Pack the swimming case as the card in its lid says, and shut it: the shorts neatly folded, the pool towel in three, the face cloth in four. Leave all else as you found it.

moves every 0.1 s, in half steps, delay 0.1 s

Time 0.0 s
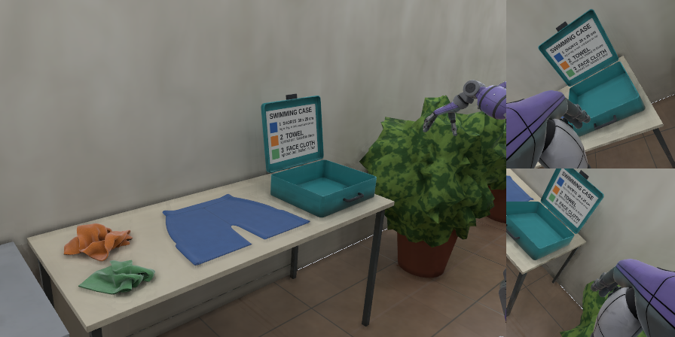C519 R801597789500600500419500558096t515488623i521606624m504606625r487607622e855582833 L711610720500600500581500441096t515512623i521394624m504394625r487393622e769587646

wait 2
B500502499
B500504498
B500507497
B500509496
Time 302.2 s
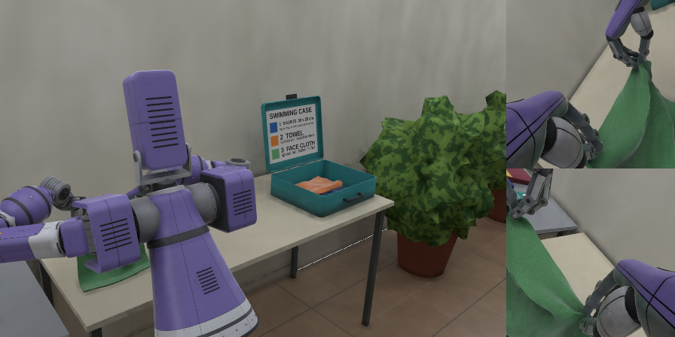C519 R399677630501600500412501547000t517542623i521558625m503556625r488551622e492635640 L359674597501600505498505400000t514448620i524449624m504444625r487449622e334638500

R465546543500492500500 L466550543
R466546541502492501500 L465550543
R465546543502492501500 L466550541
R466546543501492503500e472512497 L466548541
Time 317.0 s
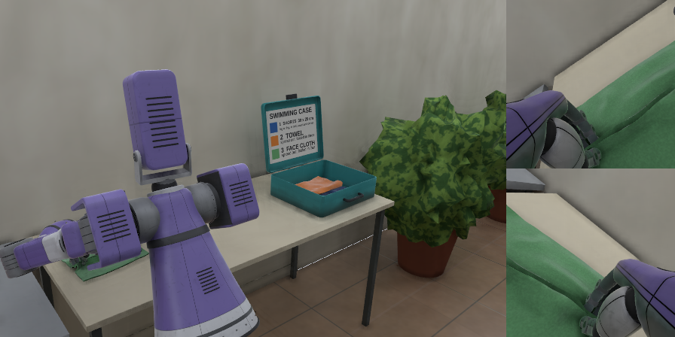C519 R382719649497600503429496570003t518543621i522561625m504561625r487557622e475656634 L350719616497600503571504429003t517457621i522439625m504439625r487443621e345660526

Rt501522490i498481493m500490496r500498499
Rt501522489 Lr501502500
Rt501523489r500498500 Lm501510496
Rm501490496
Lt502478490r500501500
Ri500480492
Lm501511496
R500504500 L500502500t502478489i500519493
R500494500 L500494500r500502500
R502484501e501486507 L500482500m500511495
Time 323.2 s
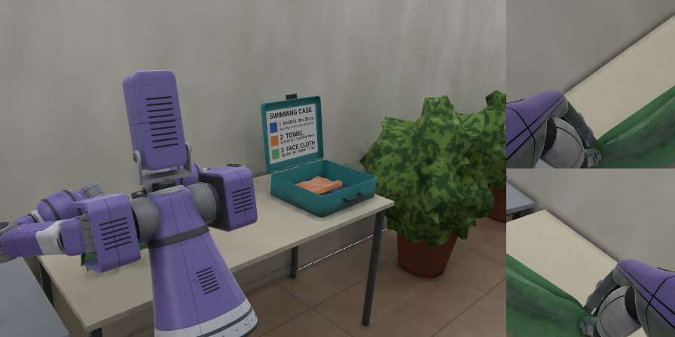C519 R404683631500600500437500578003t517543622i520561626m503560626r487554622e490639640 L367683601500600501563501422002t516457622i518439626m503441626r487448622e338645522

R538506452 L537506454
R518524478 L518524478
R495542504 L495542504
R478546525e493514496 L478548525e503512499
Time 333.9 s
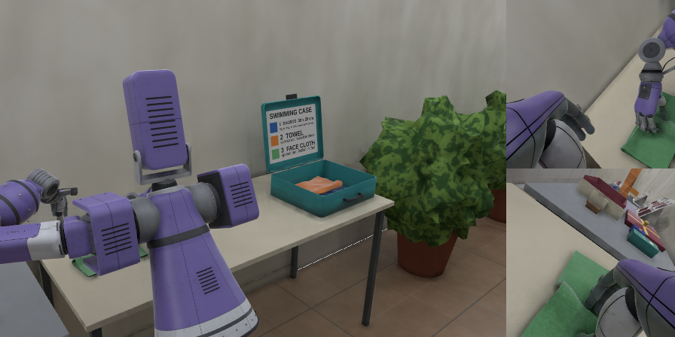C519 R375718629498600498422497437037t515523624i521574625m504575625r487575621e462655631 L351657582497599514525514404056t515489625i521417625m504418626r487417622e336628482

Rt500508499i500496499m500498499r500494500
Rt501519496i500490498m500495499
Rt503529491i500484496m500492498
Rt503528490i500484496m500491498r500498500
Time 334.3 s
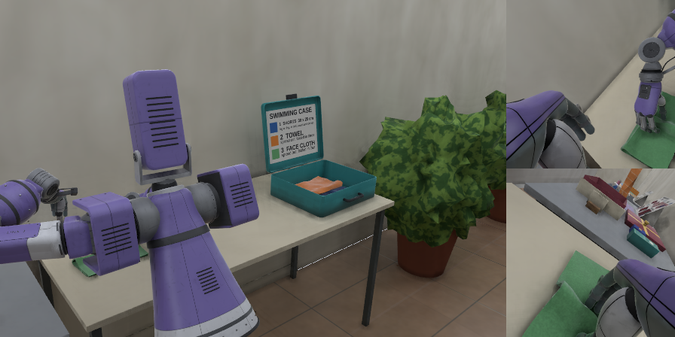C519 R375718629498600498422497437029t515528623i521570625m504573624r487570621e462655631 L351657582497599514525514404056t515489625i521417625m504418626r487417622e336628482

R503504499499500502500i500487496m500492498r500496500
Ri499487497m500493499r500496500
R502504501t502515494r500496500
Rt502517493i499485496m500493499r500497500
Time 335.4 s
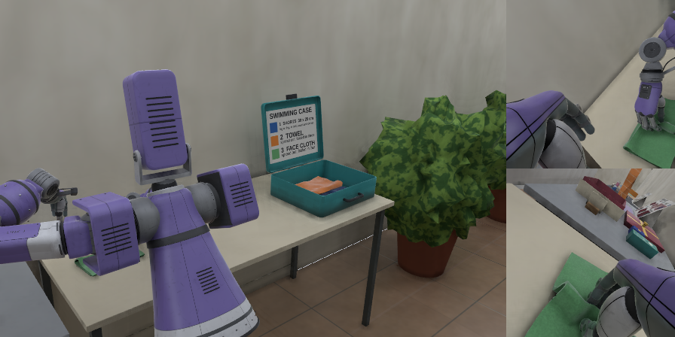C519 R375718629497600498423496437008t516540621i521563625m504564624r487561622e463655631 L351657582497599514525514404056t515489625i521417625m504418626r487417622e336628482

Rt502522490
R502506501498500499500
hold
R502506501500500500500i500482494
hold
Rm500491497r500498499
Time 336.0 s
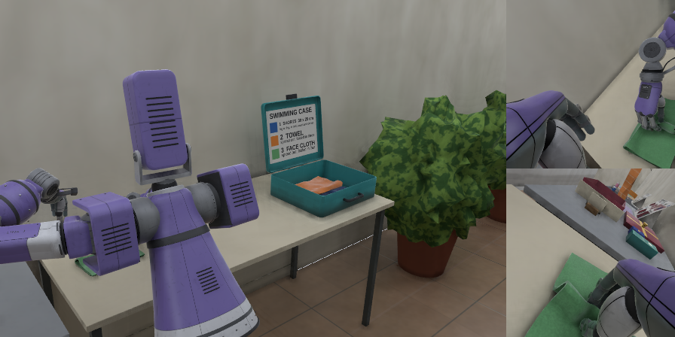C519 R375718629496600497423495437008t516541621i521563625m504564624r488561622e463656631 L351657582497599514525514404056t515489625i521417625m504418626r487417622e336628482

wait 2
Rt502523490m501491497
hold
Rr500498500
R503506499t502523489i498481494
hold
Ri499481493m500490497
Rt502524489i499480493r500498500
R502500501
R503490499t502524488m501490496
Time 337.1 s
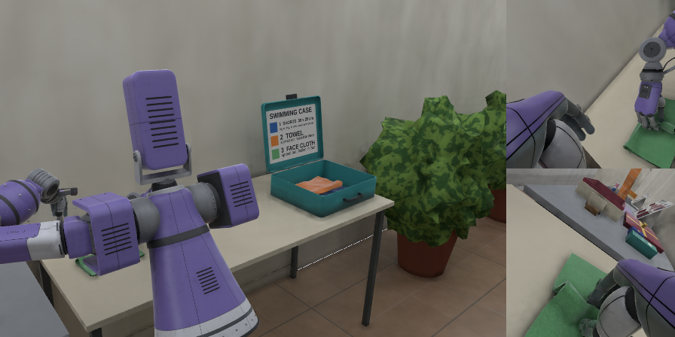C519 R375718629496600497423495437008t516540622i521563626m504563625r487559622e463656631 L351657582497599514525514404056t515489625i521417625m504418626r487417622e336628482

R502482501t503525488m501489496r500498499
R502478501i500480492r500498499
R500466500
R503448499r500498500
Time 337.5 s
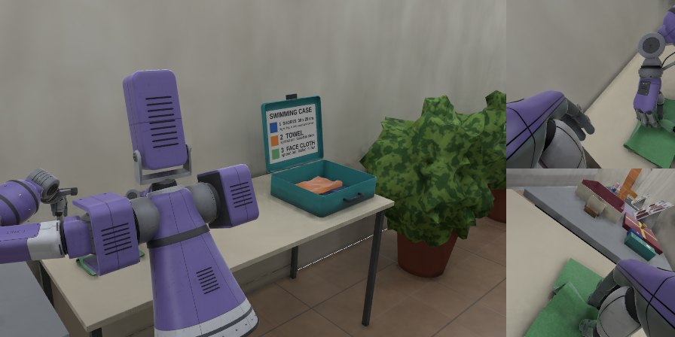C519 R375714628497600497423496437008t516540622i520563626m504562625r487558622e464654632 L351657582497599514525514404056t515489625i521417625m504418626r487417622e336628482

R503438499501500498500
R503440499e506464514
R503438499e506462514
R504438497
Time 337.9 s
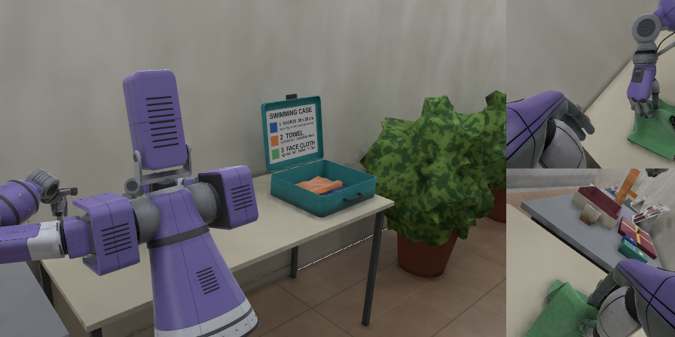C519 R376701629497600498423497437008t516540623i520563626m504562625r487557622e465648635 L351657582497599514525514404056t515489625i521417625m504418626r487417622e336628482

R504436497501500498500
R503438499
R503436499
R504438497
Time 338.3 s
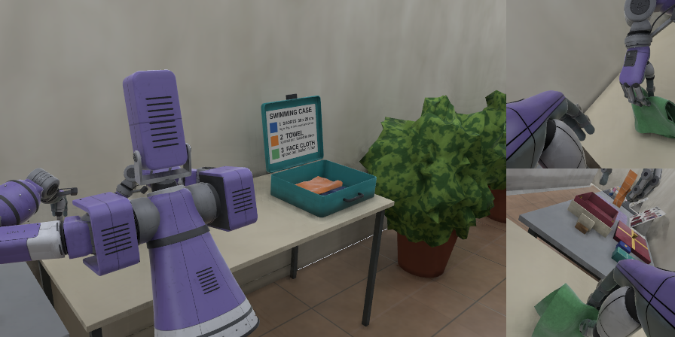C519 R376687628498600499422498437008t516540623i520563626m504562625r487557622e467641637 L351657582497599514525514404056t515489625i521417625m504418626r487417622e336628482

R503454499501500498500
hold
hold
hold
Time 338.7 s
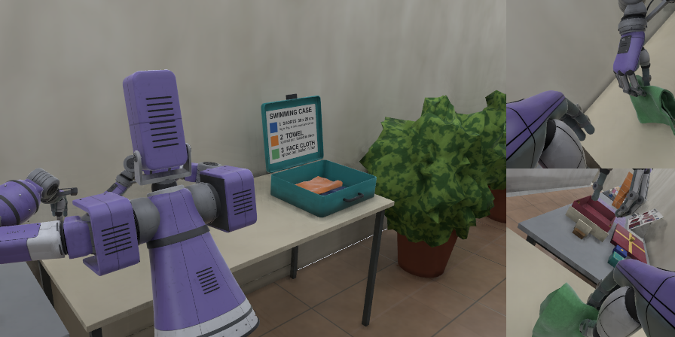C519 R377680628499600499423499437008t516540623i520563626m504562625r487557622e467637638 L351657582497599514525514404056t515489625i521417625m504418626r487417622e336628482

R500500500
hold
hold
hold
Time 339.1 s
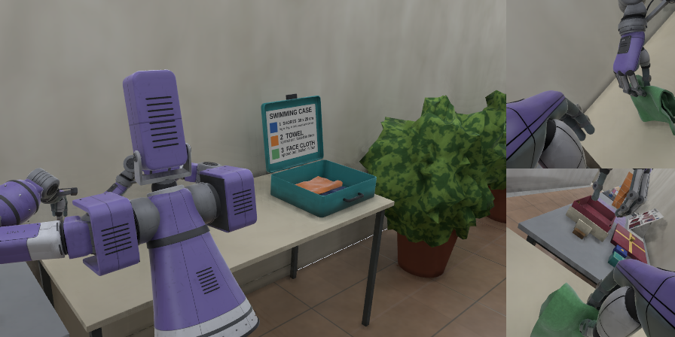C519 R377680628499600499423499437008t516540623i520563626m504562625r487557622e467637638 L351657582497599514525514404056t515489625i521417625m504418626r487417622e336629482

hold
hold
hold
hold
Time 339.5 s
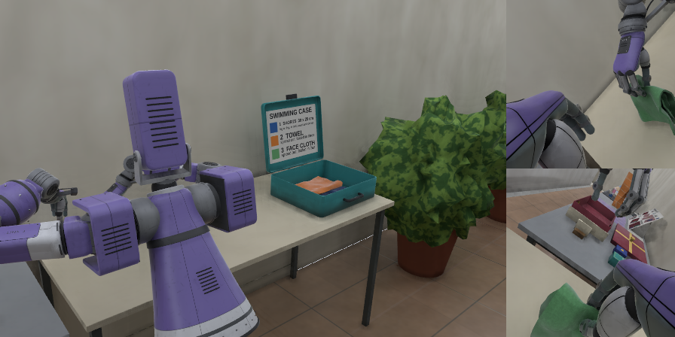C519 R377680628499600499423499437008t516540623i520563626m504562625r487557622e467637638 L351657582497599514525514404056t515489625i521417625m504418626r487417622e336629482

hold
hold
hold
hold
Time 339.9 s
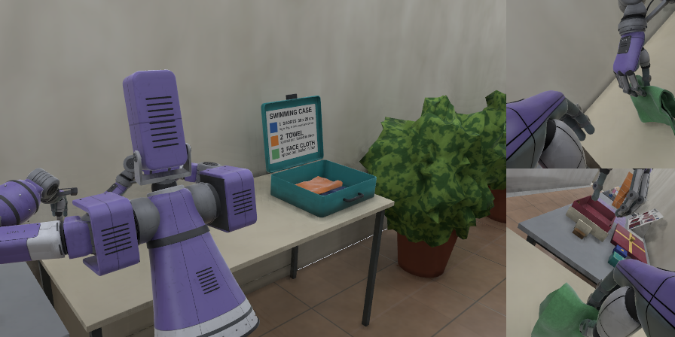C519 R377680628499600499423499437008t516540623i520563626m504562625r487557622e467637638 L351657582497599514525514404056t515489625i521417625m504418626r487417622e336629482

hold
hold
hold
hold
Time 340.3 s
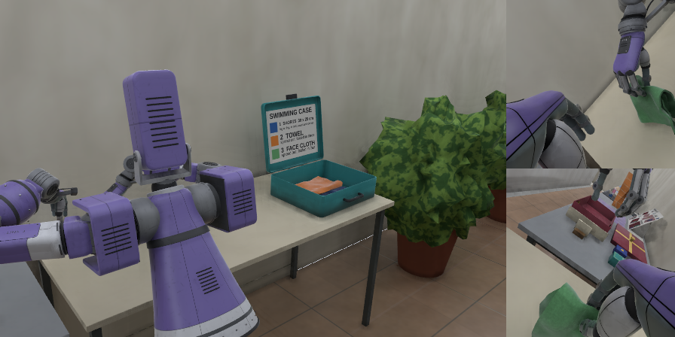C519 R377680628499600499423499437008t516540623i520563626m504562625r487557622e467637638 L351657582497599514525514404056t515489625i521417625m504418626r487417622e336629482

hold
hold
hold
hold
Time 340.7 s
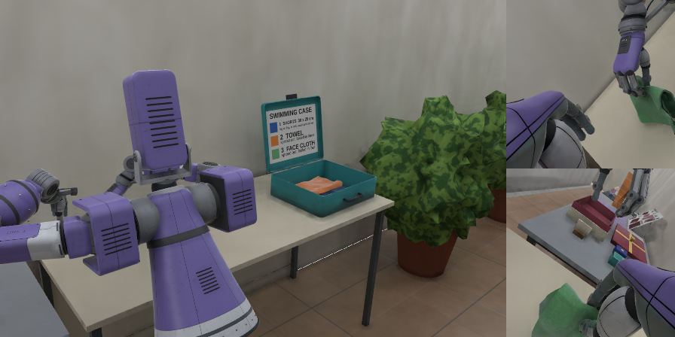C519 R377680628499600499423499437008t516540623i520563626m504562625r487557622e467637638 L351657582497599514525514404056t515489625i521417625m504418626r487417622e336629482

hold
hold
hold
hold
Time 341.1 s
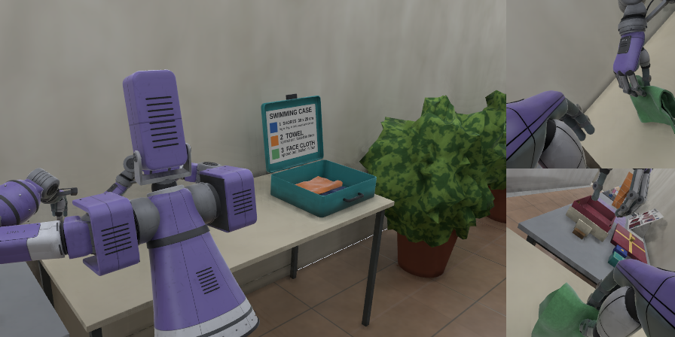C519 R377680628499600499423499437008t516540623i520563626m504562625r487557622e467637638 L351657582497599514525514404056t515489625i521417625m504418626r487417622e336629482

hold
hold
hold
R524476506e525484508 L505492498498510499500
R548452511e549472514 L509484496497520501500
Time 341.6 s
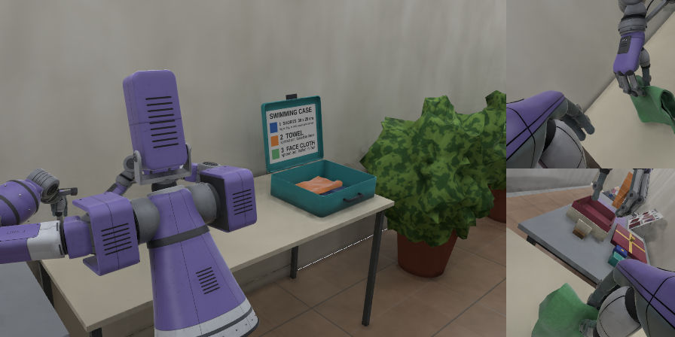C519 R377680628499600499423499437008t516540623i520563626m504562625r487557622e467637638 L351657582497599514525514404056t515489625i521417625m504418626r487417622e336629482

R560440515 L512480495497524501500
R559440512 L513482496496524500500
R554444512 L511484497496522498500
R556440513 L511482497496524498500
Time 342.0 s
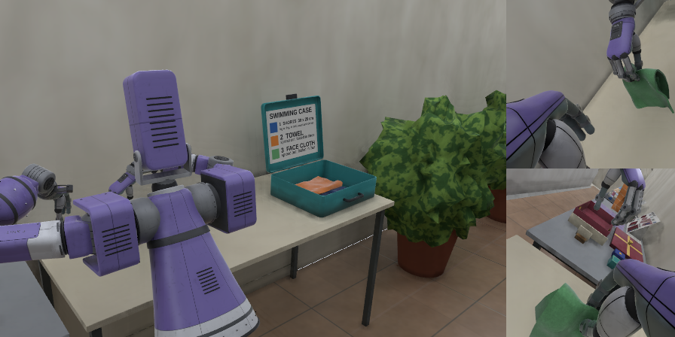C519 R388669630499600499423499437008t516540623i520563626m504562625r487557622e477632640 L353654581499599511509512401056t515489625i521417625m504418626r487417622e336627482

R558442514 L512482495496524500500
R554444512 L512482495497522501500
R532466507 L506490496498514499500
hold
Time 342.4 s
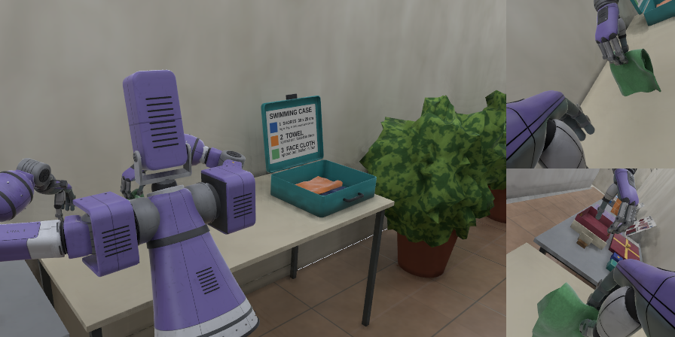C519 R400657633499600499423498437008t516540623i520563626m504562625r487557622e487627641 L356650580500600509492509401056t515489625i521417625m504418626r487417622e335627483

R500500500
hold
hold
hold
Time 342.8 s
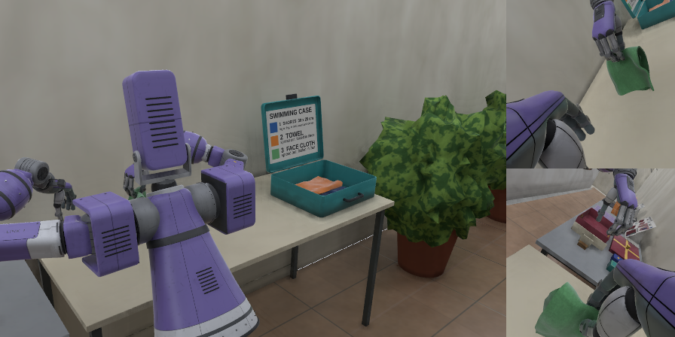C519 R402655633499600499423499437008t516540623i520563626m504562625r487557622e488626641 L356650580501600509490509401056t515489625i521417625m504418626r487417622e335627483

B500499500
B500498500
B500496500
B500494500
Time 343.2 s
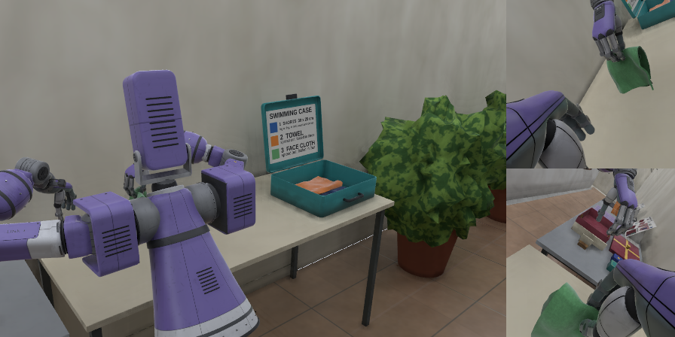C519 R402655633499600499423499437008t516540623i520563625m504562625r487557622e489627641 L356650580501600509490509401056t515489625i521417625m504418626r487417622e335627483

B501493500
B501492500
B501490500
B501488500
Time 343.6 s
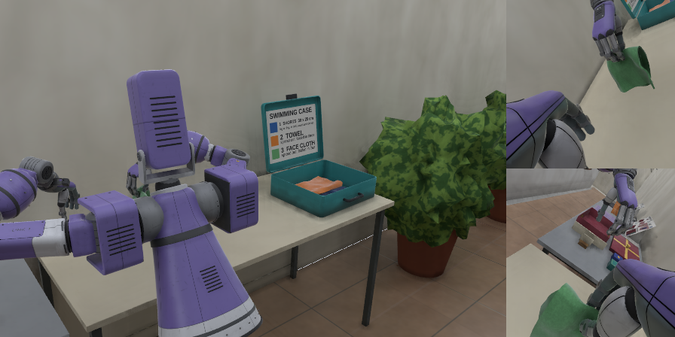C519 R404655636499600499423499437008t516540623i520563625m504562625r487557622e491627643 L359650582501600509490509401056t515489625i521417625m504418626r487417622e338627485

B501487500
B500486500
B501485500
B501483500
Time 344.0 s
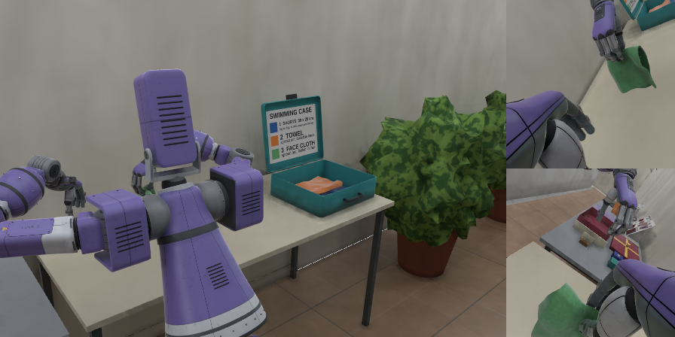C519 R408655639499600499423499437008t516540623i520563625m504562625r487557622e495627647 L363650586501600509490509401056t515489625i521417625m504418626r487417622e342627489

B501481500
B501480500
B502479500
B502478500
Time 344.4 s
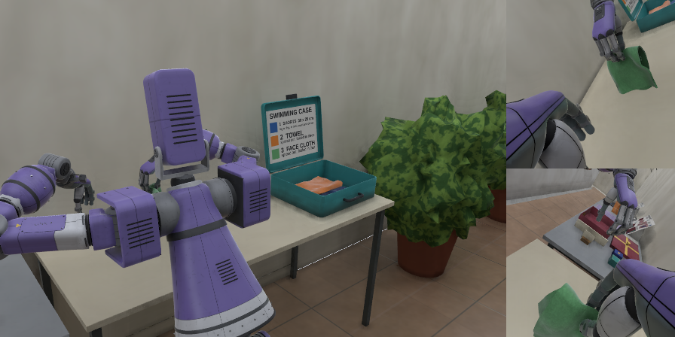C519 R414655645499600499423499437008t516540623i520563625m504562625r487557622e501627652 L369650591501600509490509401056t515489625i521417625m504418626r487417622e348627494

B501477500
B501475500
B502474500
B502473500
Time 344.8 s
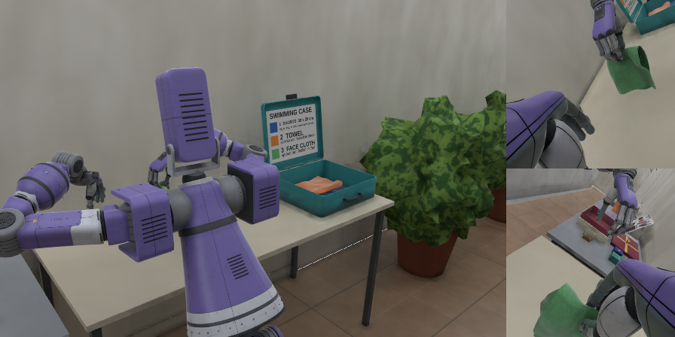C519 R421655651499600499423499437008t516540623i520563625m504562625r487557622e508627659 L376650598501600509490509401056t515489625i521417625m504418626r487417622e355627501

B502472500
B502470500
B502469500
B502468500
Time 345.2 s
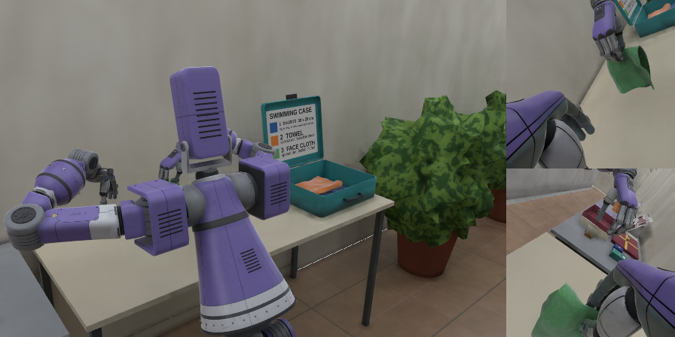C519 R430655659499600499423499437008t516540623i520563625m504562625r487557622e517627667 L385650606501600509490509401056t515489625i521417625m504418626r487417622e364627509

B502468500
B502467500
B502466500
B502465500
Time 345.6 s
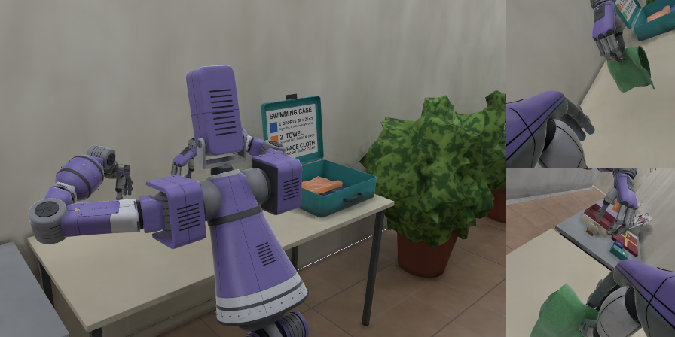C519 R441655669499600499423499437008t516540623i520563625m504562625r487557622e528627677 L395650616501600509490509401056t515489625i521417625m504418626r487417622e374627519

B502464500
B502464500
B502462500
B502462500
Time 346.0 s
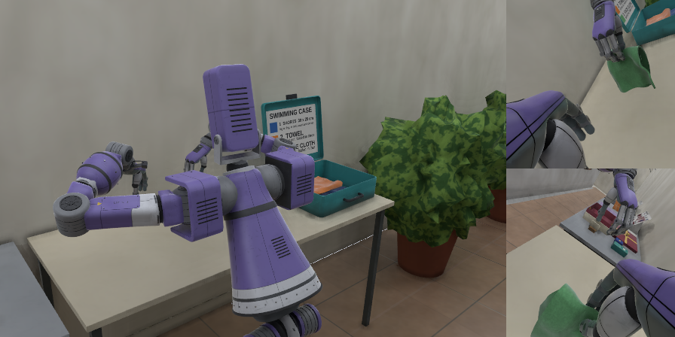C519 R452655679499600499423499437008t516540623i520563625m504562625r487557622e539627687 L407650626501600509490509401056t515489625i521417625m504418626r487417622e386627529

B503462500
B503461500
B503460500
B502461500
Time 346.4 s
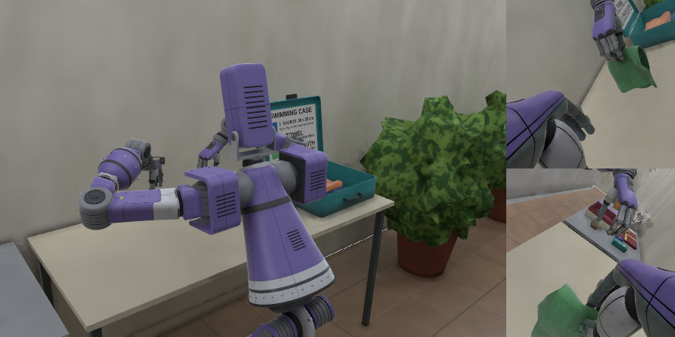C519 R464655691499600499423499437008t516540623i520563625m504562625r487557622e551627698 L419650637501600509490509401056t515489625i521417625m504418626r487417622e398627541

B502459500
B502459500
B503460500
B503458500
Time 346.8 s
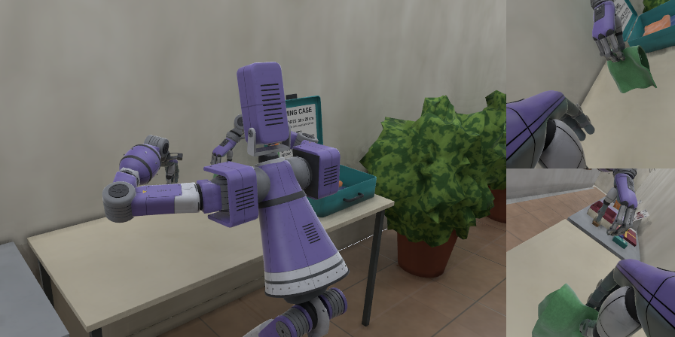C519 R478655702499600499423499437008t516540623i520563625m504562625r487557622e564627710 L432650649501600509490509401056t515489625i521417625m504418626r487417622e411627552

B503458500
B503459500
B502459500
B502459500
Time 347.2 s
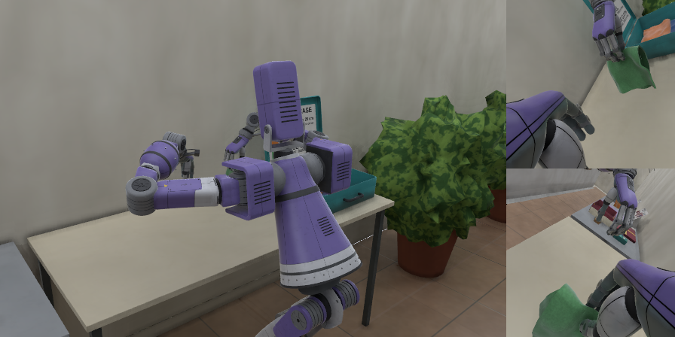C519 R491655715499600499423499437008t516540623i520563625m504562625r487557622e578627722 L446650661501600509490509401056t515489625i521417625m504418626r487417622e424627564

B503457500
B503458500
B503458500
B502460500
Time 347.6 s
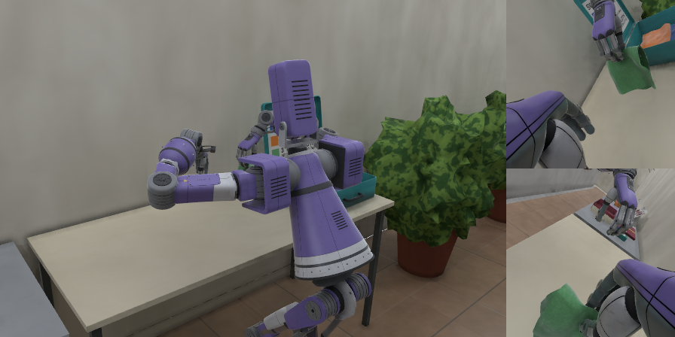C519 R504655727499600499423499437008t516540623i520563625m504562625r487557622e591627734 L459650674501600509490509401056t515489625i521417625m504418626r487417622e438627577

B502459500
B502459500
B503460500
B503460500
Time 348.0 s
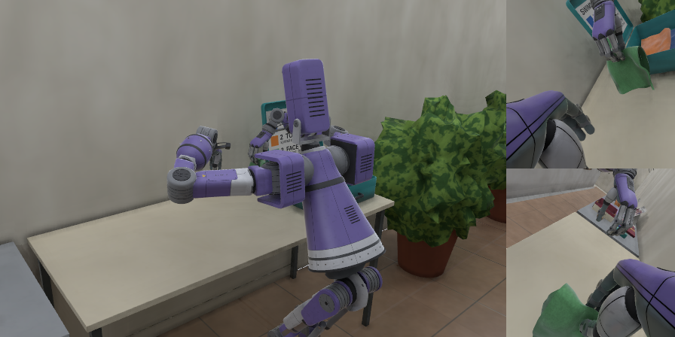C519 R517655738499600499423499437008t516540623i520563625m504562625r487557622e604627746 L472650685501600509490509401056t515489625i521417625m504418626r487417622e451627588

B503460500
B502461500
B502462500
B502463500
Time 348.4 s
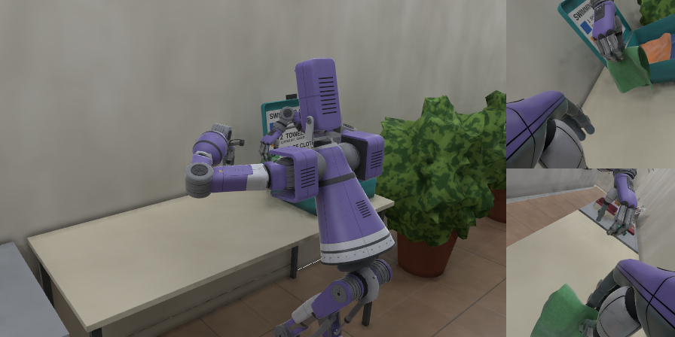C519 R530655750499600499423499437008t516540623i520563625m504562625r487557622e617627758 L485650697501600509490509401056t515489625i521417625m504418626r487417622e464627600

B503464500
B503463500
B502465500
B502465500
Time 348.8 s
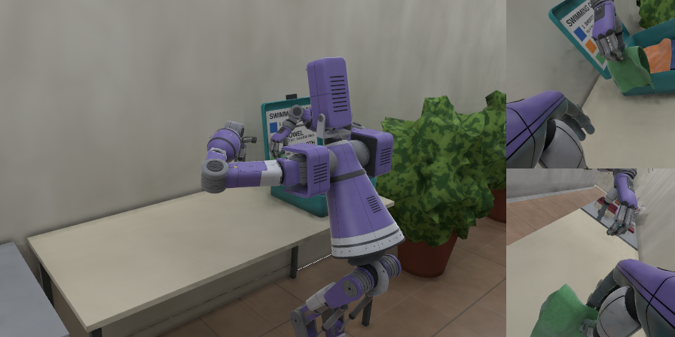C519 R542655761499600499423499437008t516540623i520563625m504562625r487557622e629627768 L496650708501600509490509401056t515489625i521417625m504418626r487417622e475627611

B502466500
B502467500
B502468500
B502469499
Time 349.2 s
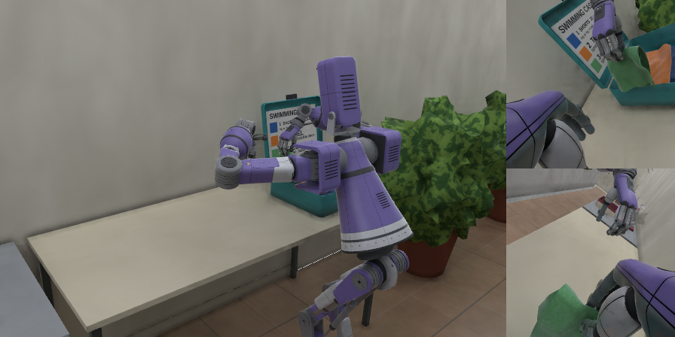C519 R553655771499600499423499437008t516540623i520563625m504562625r487557622e640627778 L507650717501600509490509401056t515489625i521417625m504418626r487417622e486627621

B502471500
B502472500
B502472500
B501473500
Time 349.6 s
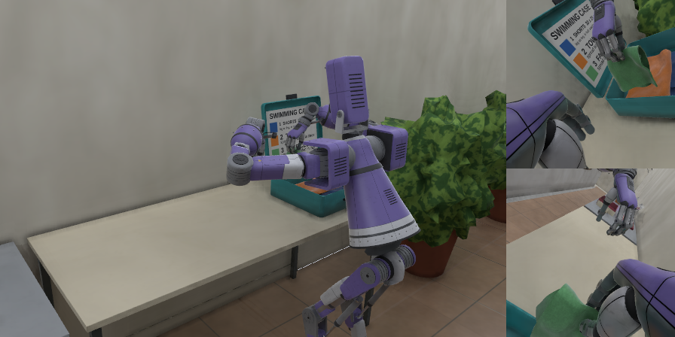C519 R562655779499600499423499437008t516540623i520563625m504562625r487557622e649627787 L517650726501600509490509401056t515489625i521417625m504418626r487417622e496627629

B501474500
B501476500
B502477500
B502479500
